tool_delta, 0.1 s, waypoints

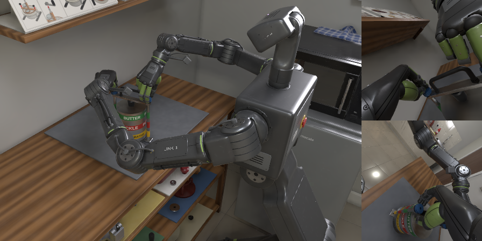R -91 713 1208, -15 98 9, -46 1 -89, 30, tips 15 24 124, 24 69 125, 6 69 125, -10 40 65, -21 39 59. L -236 708 1257, 1 82 58, -2 58 -81, 0, tips 15 -47 122, 25 -50 126, 6 -51 126, -10 -41 62, -21 -40 56. Base. Camera 933, 3 56 83, 100 -5 0

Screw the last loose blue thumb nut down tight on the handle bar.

R499500500490500448499t500502500i500499500m500498500r500500500l500500499 L499503505500501500500t501499500i498505498m500506498r500500499l500500499 B500500500
